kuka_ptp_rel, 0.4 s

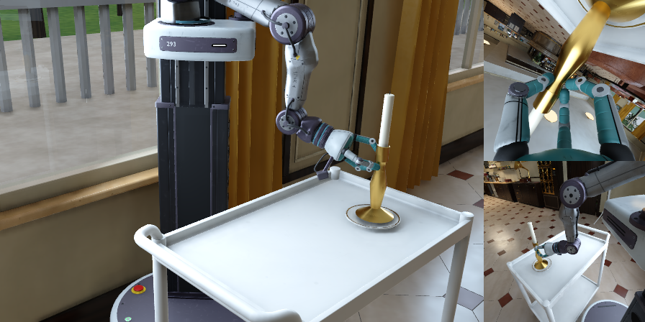R joints -67 101 85 -76 -94, 260 472 850, 37 87 -34, -93 37 -7, 16, tips 0 -23 124, 8 5 118, -10 6 120. Torso joints 789. Camera 1453 179 1302, -93 -2 -36, -3 100 2

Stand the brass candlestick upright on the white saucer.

PTP_REL {A1 -0.01, A2 1.73, A3 -2.62, A4 0.92, A5 0.00}
GRIP(3.1)
